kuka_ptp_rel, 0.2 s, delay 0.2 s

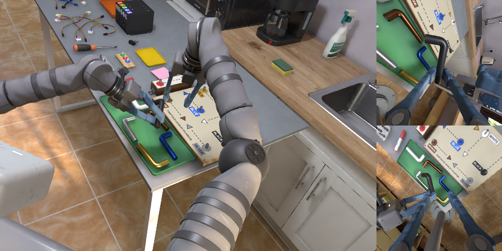R joints 96 12 -73 55 -130 116 -12, 687 -45 235, 13 21 -97, 31 -94 -17, 50. L joints 70 31 -63 89 -118 68 -136, 666 4 143, 36 -66 -66, 5 -69 72, 17. Camera -53 -272 841, 72 17 -67, 36 -92 15

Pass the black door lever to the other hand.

R: PTP_REL {A1 -0.02, A2 -0.07, A3 -0.02, A4 -0.08, A5 0.01, A6 -0.06, A7 0.00}
L: PTP_REL {A1 -0.08, A2 -0.04, A3 0.04, A4 -0.15, A5 0.49, A6 -0.31, A7 -0.64}
L: GRIP(0.2)
